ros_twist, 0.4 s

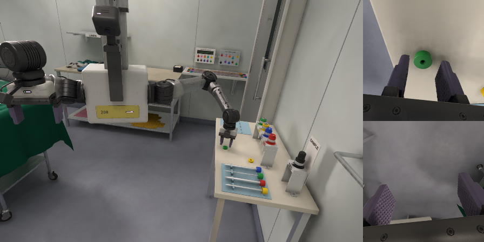R 485 -182 1184, 0 0 -100, 0 -100 0, 94. L 127 604 838, 0 0 -100, 57 82 0, 42. Base. Camera 1099 101 1464, -88 20 -43, 19 98 7

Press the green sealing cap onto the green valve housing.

right_twist: {linear: {x: 0.000, y: 0.000, z: 0.000}, angular: {x: 0.00, y: 0.00, z: 0.00}}
right_gripper: {position: 0.094}
left_twist: {linear: {x: 0.001, y: 0.000, z: -0.048}, angular: {x: 0.00, y: 0.00, z: 0.00}}
left_gripper: {position: 0.042}
cmd_vel: {linear: {x: 0.000, y: 0.000}, angular: {z: 0.000}}
